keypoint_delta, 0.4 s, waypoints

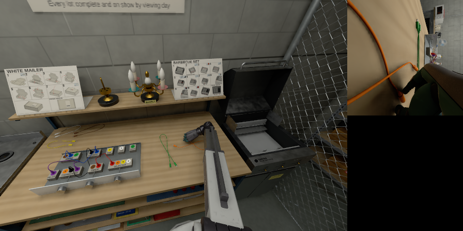R 107 813 720, -43 73 52, -75 2 -66, 7, tips 14 30 122, 15 70 123, 6 34 80, -8 30 72, -18 30 64. Base. Camera 825, 0 61 79, 100 0 0

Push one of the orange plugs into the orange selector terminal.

R485437470535526481525526479t500499500i500498500m500502504r500502505l501502506 B500500500
